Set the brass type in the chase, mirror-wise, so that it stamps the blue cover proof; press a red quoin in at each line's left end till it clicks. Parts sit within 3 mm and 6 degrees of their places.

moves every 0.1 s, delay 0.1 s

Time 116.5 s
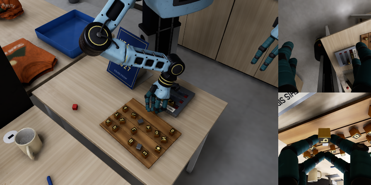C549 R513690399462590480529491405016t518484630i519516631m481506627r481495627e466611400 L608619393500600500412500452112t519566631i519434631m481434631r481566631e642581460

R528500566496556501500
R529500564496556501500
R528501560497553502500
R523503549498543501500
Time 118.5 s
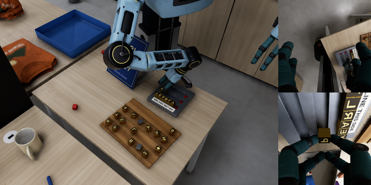C549 R527695433458589516438484423016t518484630i519516631m481506627r481495627e479627405 L608619393500600500412500452112t519566631i519434631m481434631r481566631e642581460

R501504502502500498500
R500502501505500495500
R498502499508500493500
R497504498508500492500
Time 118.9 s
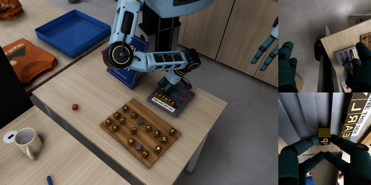C549 R527697433460590519438488423016t518484630i519516631m481506627r481495627e476626405 L608619393500600500412500452112t519566631i519434631m481434631r481566631e642581460

R496505499508500493500
R496504500505500495500
R496502501
hold
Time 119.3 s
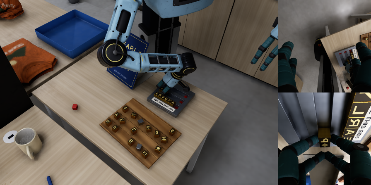C549 R526698432467591526437499422016t518484630i519516631m481506627r481495627e472624405 L608619393500600500412500452112t519566631i519434631m481434631r481566631e642581460

hold
R499501502
hold
hold
R500499501500500500500
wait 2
